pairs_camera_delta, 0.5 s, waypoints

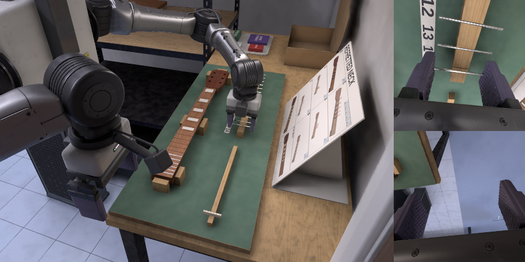R -135 85 482, 1 78 62, -29 60 -75, 94. L 140 -24 963, 1 78 62, 95 19 -25, 59. Base. Camera 638, -1 -78 -62

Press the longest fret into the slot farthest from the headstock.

R: position x=+0 y=+0 z=+0 | L: position x=-74 y=+4 z=-60 grip=-11 | base forward=+0 left=+0 turn_left=+0.0
